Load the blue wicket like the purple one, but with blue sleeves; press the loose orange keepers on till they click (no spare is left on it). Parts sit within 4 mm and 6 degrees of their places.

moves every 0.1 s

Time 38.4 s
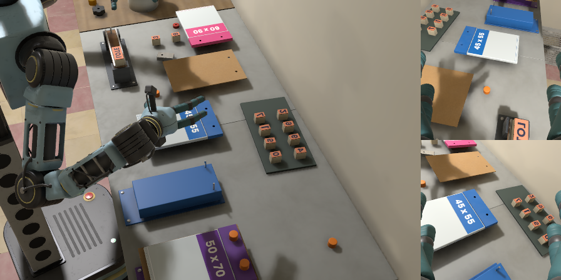C546 R488706473536534587593475472112t519434631i519566631m481566631r481434631e408734432 L451701589538539417411493456112t519566631i519434631m481434631r481566631e366720630

R499499500 L499500500
B503498495
B509493481
B517486463
R503502498 L503500498 B524481448
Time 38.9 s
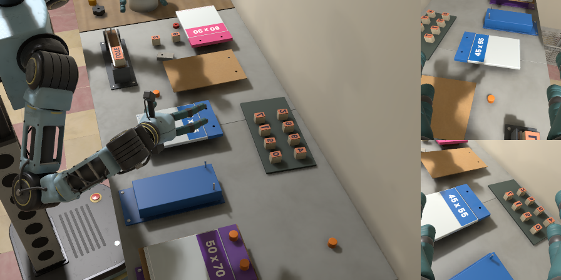C546 R489705464543534584590474465112t519434631i519566631m481566631r481434631e408733429 L462701583532539414407494463112t519566631i519434631m481434631r481566631e377720629

B528477440
B528477438
B525479444
B520484456
B513490472
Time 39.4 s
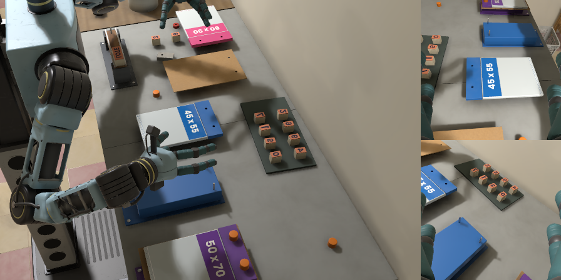C546 R495706438557534574582475448112t519434631i519566631m481566631r481434631e406734421 L491702560515540409402493481112t519566631i519434631m481434631r481566631e418720623

hold
hold
hold
hold
hold
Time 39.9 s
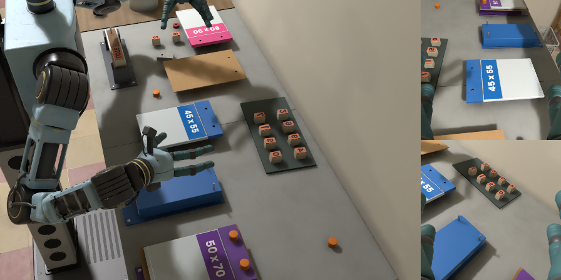C546 R494706436559534573581475447112t519434631i519566631m481566631r481434631e406734420 L492701559513539409402493483112t519566631i519434631m481434631r481566631e421720622

hold
hold
hold
hold
hold
hold
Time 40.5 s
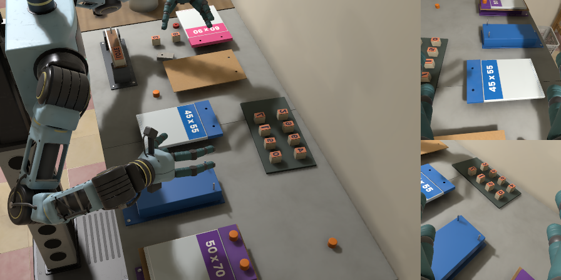C546 R494706436559534573581475447112t519434631i519566631m481566631r481434631e406734420 L492701558513539409402493483112t519566631i519434631m481434631r481566631e421720622

R506507511498498501500t500505500i500495500m500495500r500505500 L501504506503500500500t500495500i500505500m500505500r500495500
R513515523495496502500 L502509512506499501500
R519522539492493503500t500505500 L504515520509499501500t500495500i500505500m500505500r500495500
R521525549491491504500t500504500i500496500m500496500r500504500 L506520526512499502500t500495500i500505500m500505500r500495500
R520527555490490505500t500504501i500494502m500494502r500506502 L507523530514499502500t500496501i500507502m500507502r500493502
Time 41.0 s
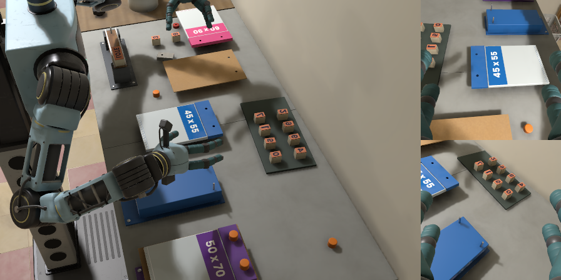C546 R500713447552542574585474455103t519441631i519560631m481560631r481440631e409733417 L494706564514548413402494481103t519559631i519440631m481440631r481560631e421718623

R518527558489490505500t500517502i500474503m500474503r500526503 L507525532515498502500t500484502i500525503m500525503r500475503
R515526559489490505500t500505501i500492502m500492502r500508502 L508525533516498502500t500495500i500507501m500507501r500493501
R513524561489490504500t500514500i500477500m500477500r500523500 L508526532516498502500t500487501i500519501m500519501r500481501
R511522562489490504500t500491498i500512497m500512497r500488497 L508525532516498503500t500508498i500488497m500488497r500512497
R510521563489490505500 L508525532516498503500
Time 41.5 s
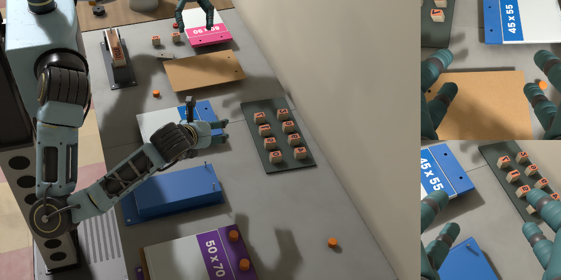C546 R508723471538556574592475471070t519454633i519540634m481540634r481460634e425728408 L498717577514565425403495478073t519547633i519458634m481458634r481542634e421713626

R509520563489490505500 L508525532516498502500
R508520562489490505500 L508526533516498502500
R508518561489490504500e569493520 L507526532516498502500
R508516561489490504500e565505538 L507526532516498502500
R507514563489490504500e561511553 L507525531516498502500
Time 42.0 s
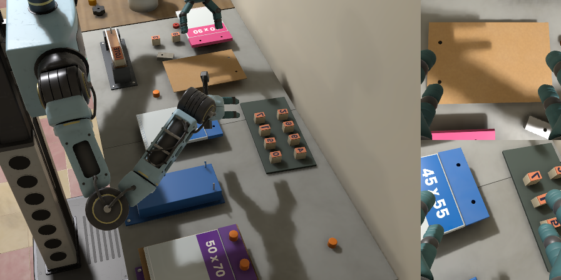C546 R512733498522570568597480489098t519442631i519557631m481557631r481443631e454723411 L502729592513581443403497474098t519557631i519443631m481443631r481557631e423710628

R506512564489490504500e556510562 L507526530516499502500
R506510565489489504500 L507527527513499502500
R506508565489489504500 L505528521509499501500
R505507566489489504500 L503524514505499501500
R504505566489490504500 L501519508
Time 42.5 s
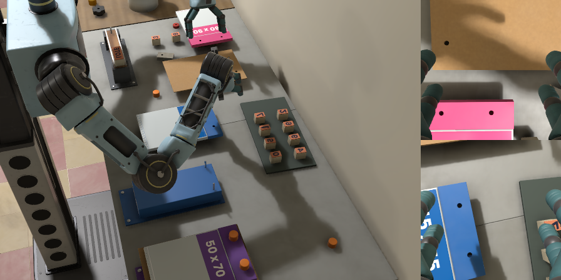C546 R516739529505582556599488509098t519442631i519557631m481557631r481443631e476725439 L505743605511591460404500472098t519557631i519443631m481443631r481557631e424710627

R504504566489490504500 L500511504
R504504565489490504500
R503506563490490504500
R502508559491491504500
R500510544494494502500
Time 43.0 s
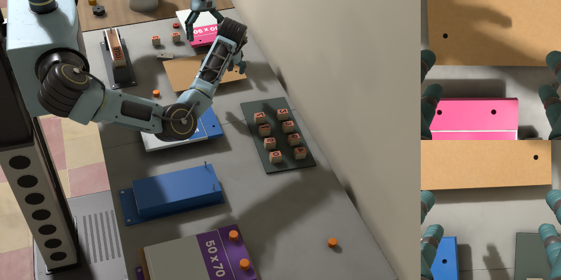C546 R518742557490590542597499526098t519442631i519557631m481557631r481443631e485714471 L506746606511591461404500472098t519557631i519443631m481443631r481557631e424710627

R497510528
R497507512
R498503504
R498501500500500500500
hold
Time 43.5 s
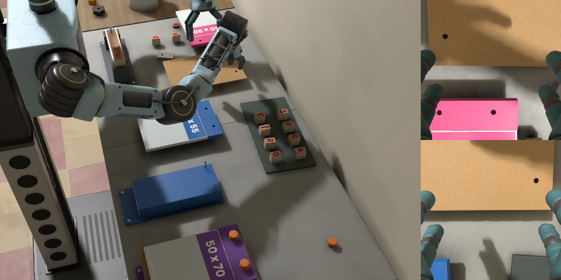C546 R518746564489591539596500528098t519442631i519557631m481557631r481443631e484711479 L506745606511591461404500472098t519557631i519443631m481443631r481557631e424710627

R499499499
hold
hold
R499499498 L499498498
R499498497 L498498497
hold
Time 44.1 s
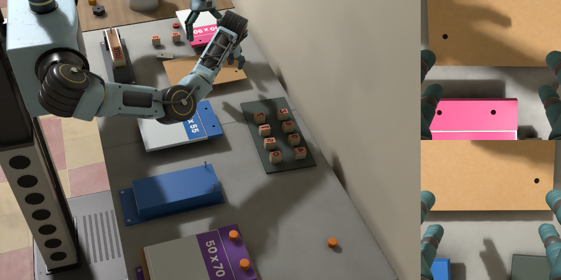C546 R518745564488591539596500528098t519442631i519557631m481557631r481443631e484711479 L506745606511591461404500472098t519557631i519443631m481443631r481557631e424710627

hold
hold
R500511500 L508509499
R502522501 L516519500
R503532501 L519529500
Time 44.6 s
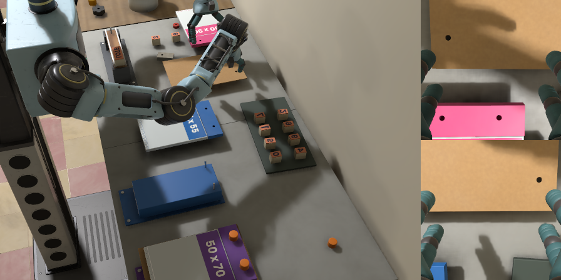C546 R518750565488591539596500528098t519442631i519557631m481557631r481443631e484712480 L509749606511591460404499472098t519557631i519443631m481443631r481557631e426711626

R503534501 L516534500
R501533500 L509535499501500499500
R499529500 L503531499
R498519501 L500520496
R497509504 L501510494
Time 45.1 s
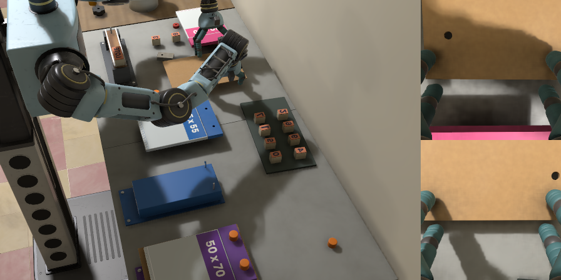C546 R519762566488591539596501528098t519442631i519557631m481557631r481443631e481715481 L512762605511591461404500472098t519557631i519443631m481443631r481557631e429714622

R497502505 L501502492
R497499504 L501500493
R498499502 L500499495
hold
hold
hold
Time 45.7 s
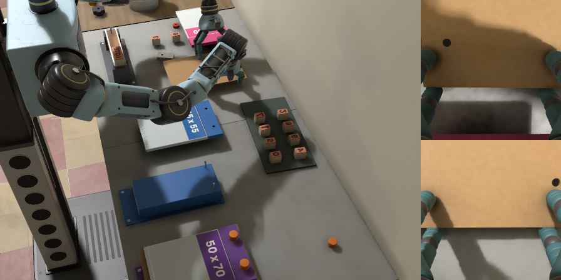C546 R518763567488592539596500528099t519442631i519557631m481557631r481443631e481715483 L513763604511591461404500472098t519557631i519443631m481442631r481557631e430714621

R498486500 L500485497
R498471500 L500471497
R498455497 L499455494
R496446492m500501499 L497446489e506488503
R493447479 L495447476
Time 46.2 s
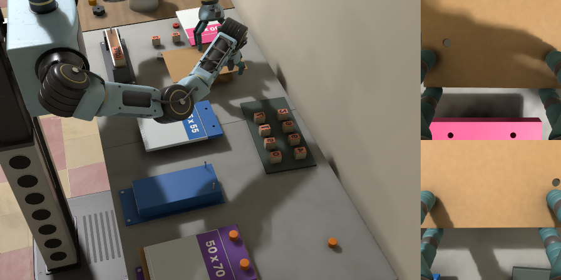C546 R518750566489592539596500528099t519442631i519557631m481557631r481443631e483712481 L513750603512591461404500472098t519557631i519443631m481442631r481557631e430711623

R490456464r500500499e511500468 L492455462
R487471451 L489471448
R485485443500501501500 L487484440499501500500
R484494439 L485494437
R484498438i500499499 L485497436m500501501
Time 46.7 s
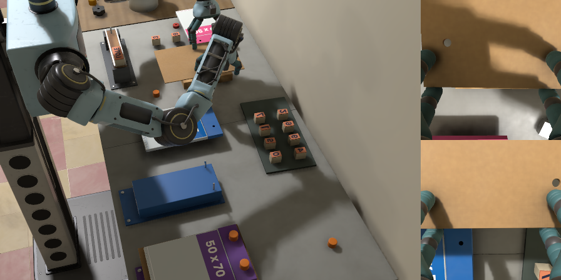C546 R513738546490591539596499527099t519442631i519558631m481557631r481443630e485717462 L508738583512592462404501473098t519557631i519443631m481442631r481557631e431712622

R483499438t500501500 L485499435499501501500
R484500438m500500501r500499501 L485499435r500500501
R484500437500500501500 L485499435499501500500e515513479
R484500437i500501501 L485499435499501500500e516513476
R483500438 L484499435e517512474
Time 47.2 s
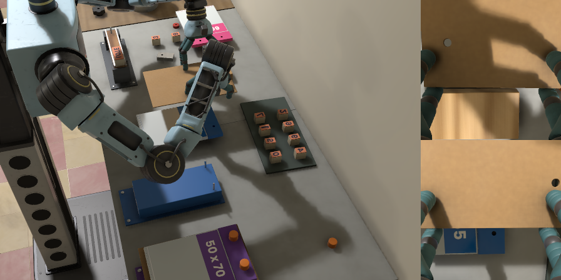C546 R507738519490591540596499526098t519443631i519557630m481557631r481442631e478722438 L502738556511592461404500474098t519557631i519443631m481443632r481558632e436717615

R483500438499500501500 L485499435e519509472
R483502438r500501500 L485501436e519509470
R483504439499500501500 L485503436499501500500r500500499e518509468
R484509441m500501499 L485508438
R485513444 L485513441m500500499
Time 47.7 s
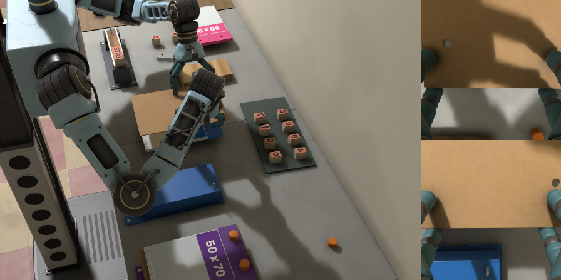C546 R500740492490591540597500525099t519443631i519558631m481557631r481443631e463718413 L495740529510592461403500475098t519557631i519443631m481443632r481558631e443721602

R487515455i500499500 L487515452
R489514467499500500500 L490514464
R493509482 L494509480
hold
Rm500501500
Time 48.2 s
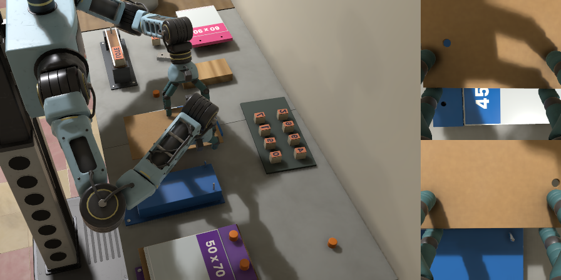C546 R496745478490591539597500525099t519443631i519558631m481557631r481442631e452710401 L492745515510592461403500475098t519557631i519443631m481443631r481557631e445723594

hold
Rt500499500
R498500499 L499499497
R498500489 L499500487m500500501
R499501477i500498500 L499500475r500500501
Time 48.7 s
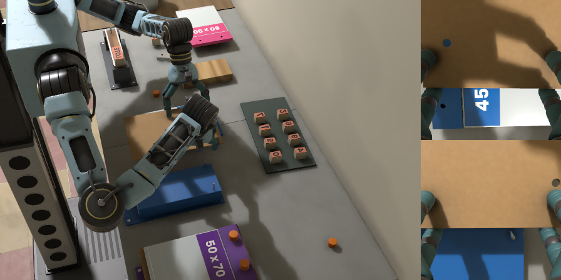C546 R496745477490591539597500525100t519442631i519558631m481557631r481442631e451710400 L492745514510591461403500475098t519557631i519443631m481443631r481557631e446723593

R500501463500499500500t500501500r500501500 L500501460500499500500e512500468
R501501452500498500500 L500501449e514499459
R501501445 L500501442500498499500m500501500e514497453
R501502443500498500500 L500501441e512494452
R500506446 L499504444
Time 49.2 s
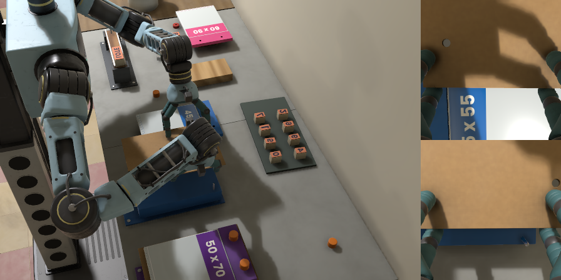C546 R497746456489591540596500527098t519443631i519557631m481558631r481443631e438708396 L492746493511592462404500473099t519557631i519442631m481442631r481557632e451722577

R500509452 L499508449499499499500r500501499
R500513463 L499512461m500501500
R499514475 L500514473
R498511487i500500501 L500511485
hold
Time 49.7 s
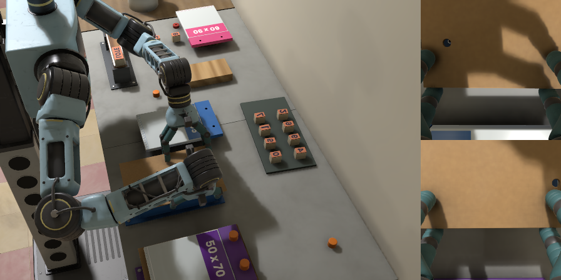C546 R498751440489591540596500528098t519443631i519557631m481558631r481443631e431711396 L492751477511592462404500472099t519557631i519442631m481443631r481558631e452720564

hold
Ri500501500 Lt500500501
hold
R499500502
R500501503 L499500500
R501502503500499500500 L500501500500499500500
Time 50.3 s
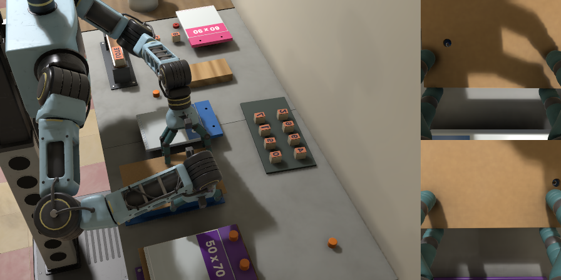C546 R498752440489591539596500528098t519443631i519557631m481558631r481443631e431711396 L492751476511591461404500472099t519557632i519442631m481443631r481558631e452720564

R500504503r500499500 L500504500r500499500
R499507503i500500499 L499507500
R498511502 L499512500
R498514502 L499515500t500500499
R498515502 L499515500
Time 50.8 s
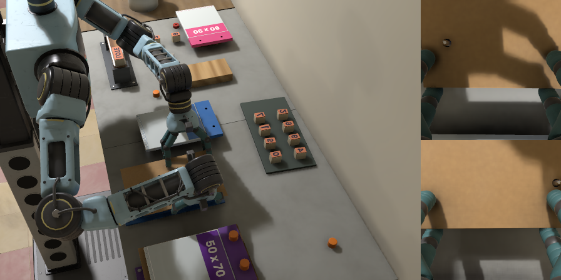C546 R498755440489591539596500529098t519443631i519558631m481558631r481442631e431712397 L493755476512591461404500472099t519557631i519442631m481443631r481557631e452721564

R498514502m500500501 L499514500m500499500
R499509500 L498509502
R500504498 L498504504e496505501
R501500495i500500501 L497500507
R501498493 L497499509m500501500
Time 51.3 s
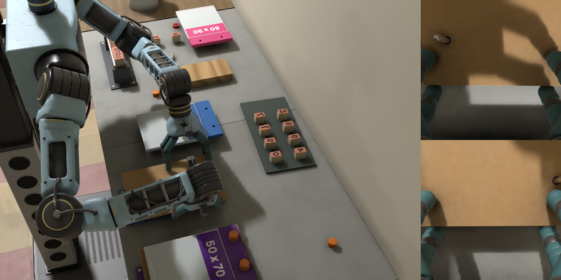C546 R499759439488591539596500529099t519443631i519558631m481558632r481442631e431712397 L492759477512591461404500472099t519557631i519442631m481442631r481557631e450723565

R501498494m500500499 L497499507
hold
L498499502
hold
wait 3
R498500502 L499500502
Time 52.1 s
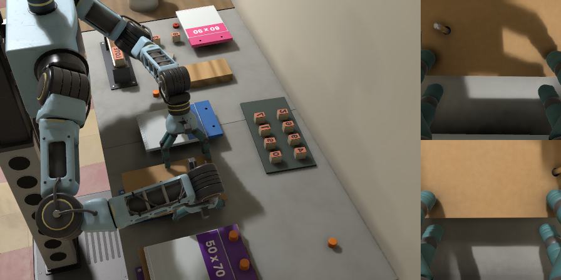C546 R499759437489591539596500529099t519443631i519558631m481558631r481442631e431712397 L492759479512591461404500471099t519557631i519442631m481443631r481557631e450724567

R498500503
hold
L499499502
hold
L499499501
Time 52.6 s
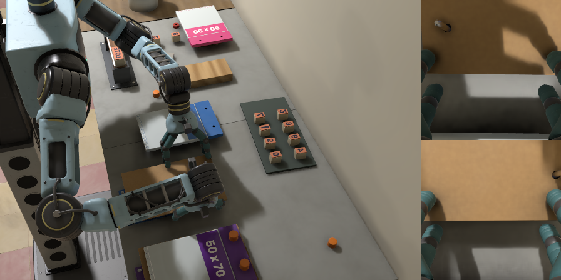C546 R499759438489591539596500529099t519443631i519558631m481558631r481442631e431712397 L492759480512591461404500471099t519557631i519442631m481443631r481557631e450724567

hold
R499495501 L499495500
R499483501501500498500 L499484501
R498469504503500495500 L498471503
R496457510507500489500 L496459510
R494454521509500486500 L494454520e507491511
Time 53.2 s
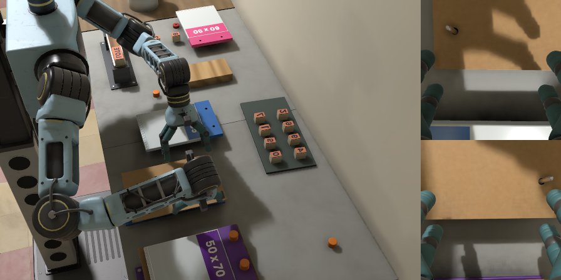C546 R499750439494590542596493528099t519443631i519558631m481558631r481442631e429713397 L492751481512591461404500471099t519557631i519442631m481443631r481557631e452721568

R493460535509499487500 L491459533499500500500e502497523
R492471548508499490500 L489470545498500500500e496504534
R492484556506499494500 L488484554498499500500e489508543
R492492560505499497500 L487493558e483511547
R492497561503499500500 L486498559499499500500e478510548
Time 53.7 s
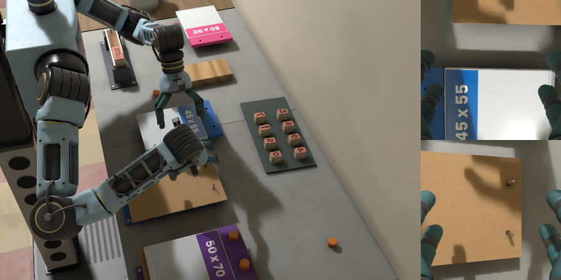C546 R497739459506586551593477528099t519443631i519558631m481558631r481442631e428717399 L488739499513590459404500471099t519557631i519442631m481443631r481557631e449723583

R491498562502498502500 L485500559499500500500e474509548
R491499563500498505500 L486501559499500500500e470506548
R491500562499499507500e558476502 L486502559499500500500e467504547
R492502558497500509500e560494519 L486503558499499500500
R494505551495500511500 L487507551499499500500
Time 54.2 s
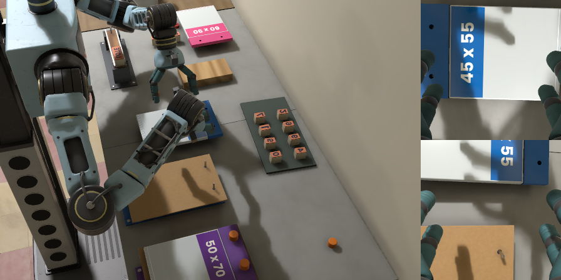C546 R494739486498586550594485530099t519443631i519558631m481558631r481442631e449710399 L482739525514589457405500470099t519557631i519442631m481443631r481557631e436726604

R495511539494500512500 L490513537
R497514525494499511500 L494516522
R498510512 L497511510
R498505503498500503500
R499501500
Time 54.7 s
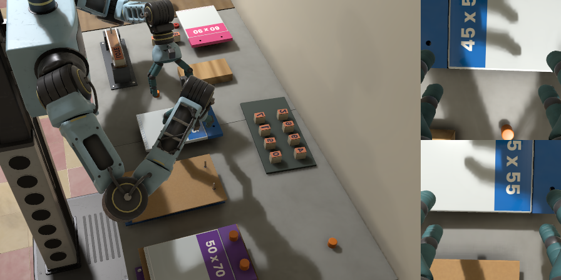C546 R492743497486589544595500531099t519443631i519558631m481558631r481442631e461717411 L480743535514589456405500469099t519557631i519442631m481443631r481557631e428726613

hold
hold
R499510502 L501510500500501500500
R500521502500501500500 L503522499500502500500
R500532503500502500500 L505532499
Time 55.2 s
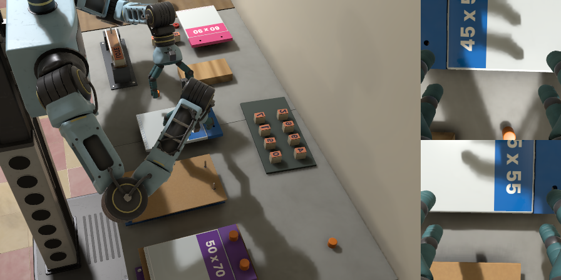C546 R493747497486589544595500530099t519443631i519558631m481558631r481442631e460718411 L481747535514589456405500470099t519557631i519442631m481443631r481557631e427726612

R500536503 L504536499500502500500
R499535502 L502534500
R499529501500501499500 L500530500
R498518503 L500519498500500499500e494507495
R497508505 L501509495
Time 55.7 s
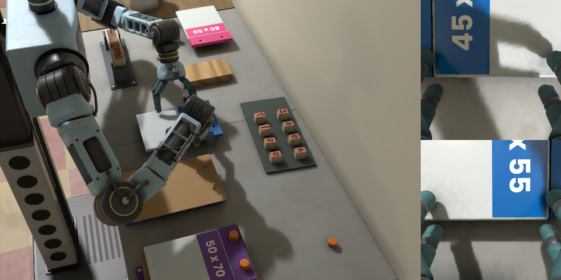C546 R493760498487589544596500528099t519443631i519558631m481558631r481442631e457721411 L482760534512589456404500472099t519557631i519442631m481443631r481557631e423729612

R497502507 L502502493
R497500507 L501500493
Ri500499500
Rr500501500 L500499497
Lr500501500
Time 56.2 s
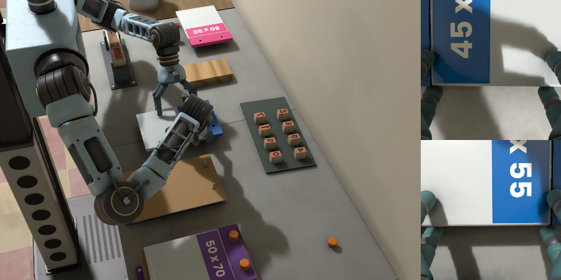C546 R493761499488589544596499528099t519443631i519558631m481558631r481442631e457722412 L483761533513589457404500472099t519557631i519442631m481443631r481557631e424730610

hold
Li500501501
R498498503i500498500 L500497496m500499500r500501501
R498489503m500499500r500502500 L499488496i500502501
R498476502r500502501 L499476495
R497461497 L499461489
R497454488 L499454481
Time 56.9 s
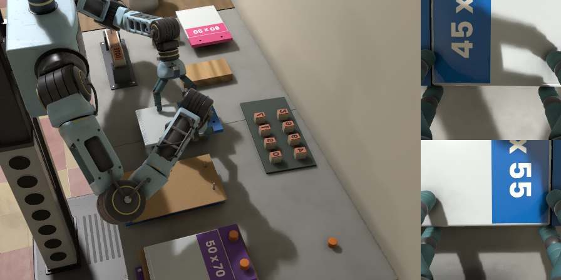C546 R493756499488589544596500528098t519443631i519558631m481557631r481441631e459721412 L483756532513589457404500472099t519557631i519442631m481443631r481558632e427729610

R498461471m500500501r500503501 L500460464
R498474455 L500473449r500500499e534500462
R498487444501500501500r500503501e470453457 L500486438e532503454
R497494441r500503501e463458463 L499493433e529503450
R498497441i500501500r500503501e458480476 L499497433e526500450
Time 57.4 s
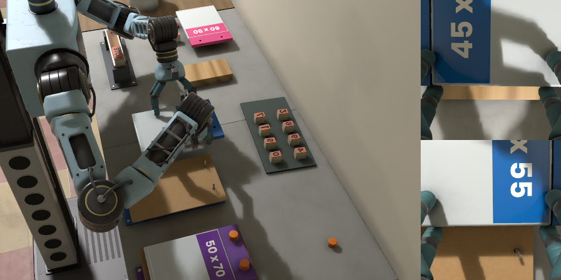C546 R493744479487589544596500528098t519443631i519557631m481558631r481442631e450704397 L483744512513589457404500472099t519557631i519442631m481443631r481557631e440728595

R498498442 L499497434e523497449
R497498441m500499500 L499498433m500499500e519495448
R496500440 L499499433t500500501e516493447
R496504442 L498503435i500503501e512492449
R496509448 L498507441i500504500r500501500e507493454
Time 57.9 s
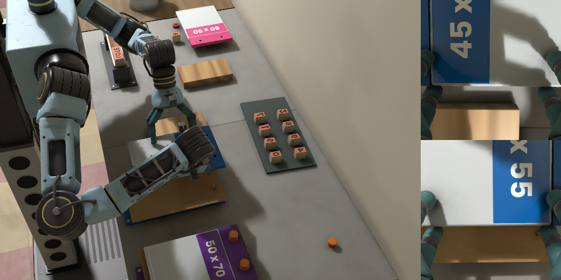C546 R493744451487589544596500528099t519443631i519558631m481558631r481443631e431710396 L483744485513589457404500472100t519558631i519442631m481443631r481557631e448726573

R497512462 L498511455
R497513476m500498500 L499512469r500501500
R497509490r500503500 L499508483i500503501
R497504498 L499503491m500499499
Lt500499500i500502501
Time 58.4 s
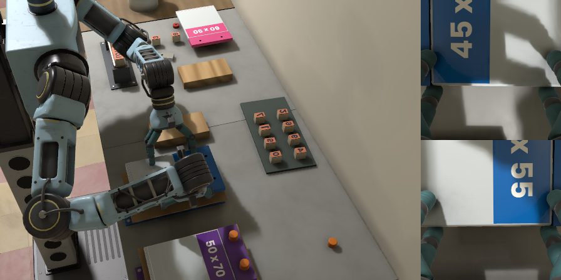C546 R492749439487589544596500528099t519443631i519558631m481558631r481443631e426712397 L483749472513589457404500472098t519558631i519444631m481443631r481557631e449725564

hold
Ri500499501m500497501 Li500501501
L499499497
R498500504 L499500497m500499500r500502500
R497501505t500499500m500496500 L498501497
R497504505i500498500 L498503497
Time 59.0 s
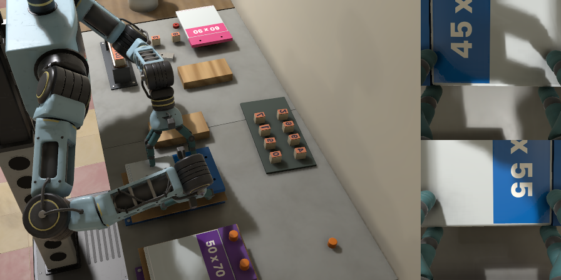C546 R492749439487589544596500528099t519442631i519558631m481558631r481443631e426712397 L483750472513589457404500472098t519557631i519444632m481442631r481557631e448725564

R497507505r500503501 L498506497t499499500
R497510504m500496501 L499509497i500500499
R497511504t500501500 L499510497
R497510504 L499509498i500499500
R498508504 L499507498t500499500i500499500
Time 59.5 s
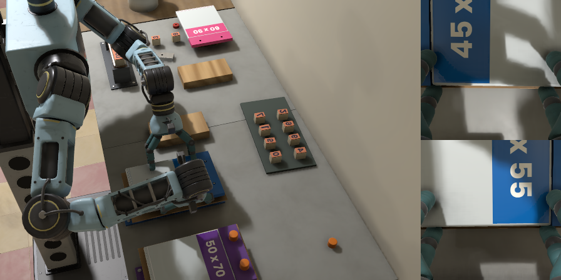C546 R492754439487589544596500528099t519443631i519557631m481558631r481442631e425713397 L482754472513589457404500472098t518557631i519443631m481442631r481557631e448726564

R498506502i500499501r500504502 L499505500i500499500
R499503500 L498502502m500500501
R499501499m500497502 L498501503
R500500497 L497500504t500501500
R500500496i500500499 L497500505
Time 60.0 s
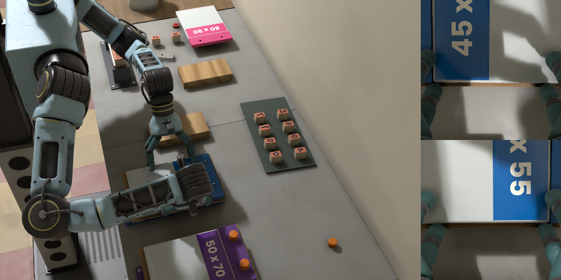C546 R492755438487589544596500528098t519443631i519557632m481556632r481445632e425713397 L482755473513589456404500472098t518557631i519443631m481442632r481559631e447727566

R501499496i500501499r500501500 L498499506m500501500r500499500
Rm500499500
R500499499m500501499r500498499
R499499500m500502499 L498499501
Rr500498499
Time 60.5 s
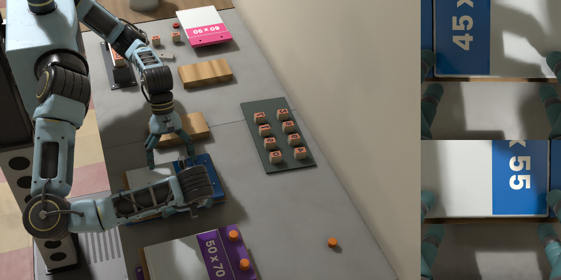C546 R493755437487589544596500528098t519443631i519557631m481556632r481444632e425713397 L482755474513589456404500472098t518557631i519443631m481443632r481558631e447727567

Rm500502499
R499497501 L499498501
R499489501 L499490501e501499497
R499479500 L499479501e503496495
R499468500 L499467500e507491493
R499461500e506488494 L499460500e510487492
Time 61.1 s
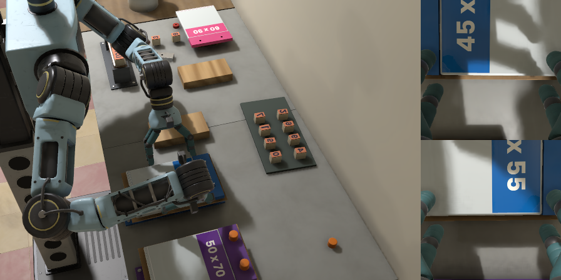C546 R493751437487589544596500528098t519443631i519557631m481557631r481443631e426712397 L482751474513589456404500472098t518557631i519443631m481443632r481558631e448726566

R499463501e506482491 L499464501
R498471501 L499471501e511486497
R498483502 L499483501e509489499
R499492501
hold
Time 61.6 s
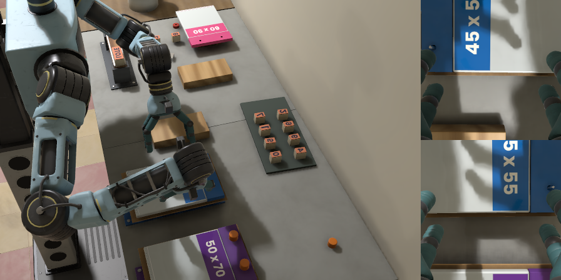C546 R492738437487589544596500528098t519443631i519557631m481558631r481443631e428707394 L482738474513589456404500472098t518557631i519443631m481443632r481558631e452721565

hold
hold
hold
B499494501
B497483501
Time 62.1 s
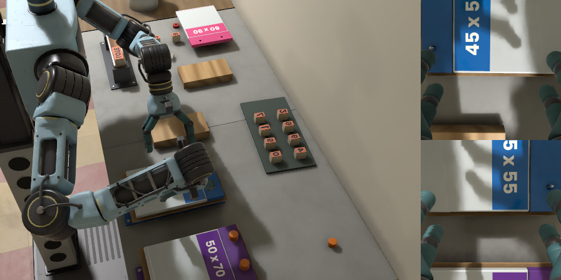C546 R493738436487589544596500528098t519443631i519557631m481558631r481443631e428707394 L482738474513589456404500472098t518557631i519443631m481443632r481558631e452721564

B496471502
R499501496 B494461503
B493454504
B493450504
B493448504
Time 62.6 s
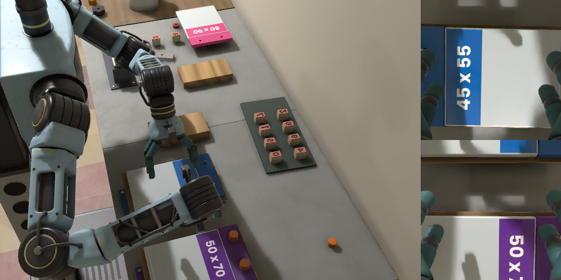C546 R496738416486589544596500529098t519443631i519557631m481558631r481443631e432707373 L485738453514589456404500471098t518557631i519443631m481443632r481558631e454721543

B492450504
B493455504
B495462503
B496471502
B497483502
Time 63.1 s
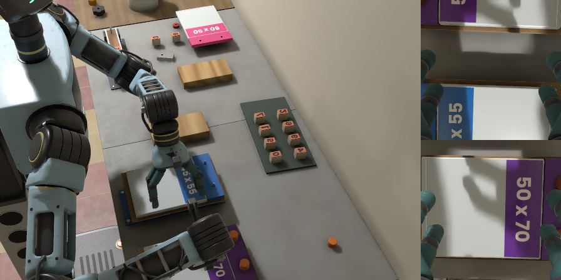C546 R500738393486589544595500531098t519443631i519557631m481558631r481443631e436707350 L488738430514589456405500469098t518557631i519443631m481443632r481558631e456721521

hold
hold
hold
hold
L499500497
